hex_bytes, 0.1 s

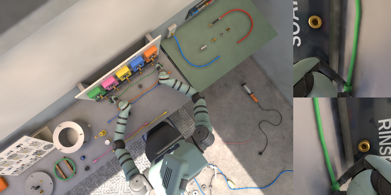R 101 1311 349, 36 83 43, -70 -6 71, 1, tips 11 29 104, 14 48 105, 5 37 58. L -313 1312 49, -59 77 -26, 47 6 -88, 0, tips 11 -31 104, 13 -50 106, 5 -37 57. Base. Camera 1323, -1 100 6, 100 1 0

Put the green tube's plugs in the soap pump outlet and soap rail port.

800800800800800800FFF800800800800800800800800800800800800800800800FFF800800800800800800800800800800800800
